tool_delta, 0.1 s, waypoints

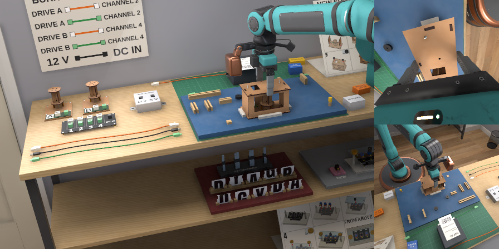R 201 701 1496, 0 100 0, 20 0 -98, 91. Camera 808, -4 48 88, 100 8 0

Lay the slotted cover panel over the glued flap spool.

R499499500499500500515
